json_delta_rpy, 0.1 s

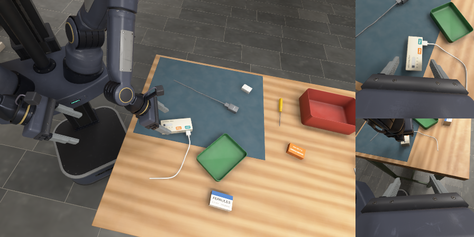R 405 54 149, 24 64 -73, 93 -37 -2, 80. L 461 335 62, 23 57 -79, 93 -37 0, 84. Camera 800 150 708, -43 30 -85, 48 87 6

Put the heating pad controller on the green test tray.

{"left": {"position": {"x": -0.1, "y": 0.9, "z": -4.9}, "grip": 0.67}}
